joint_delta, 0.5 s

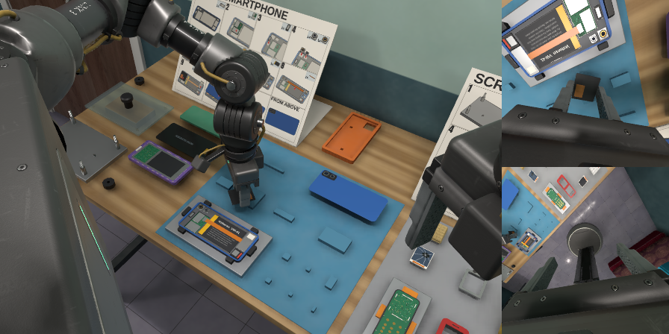R joints 129 17 -85 120 -84 41 -163, 375 -96 482, 0 0 -100, 0 -100 0, 110. L joints 72 59 -105 107 -63 -18 125, 406 408 44, 0 0 -100, 16 99 0, 41. Torso joints 830. Base. Camera 162 -170 787, 29 62 -73, 90 -43 -1

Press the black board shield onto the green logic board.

R500500500500500500501500 L514531449579523466006498 B500500500
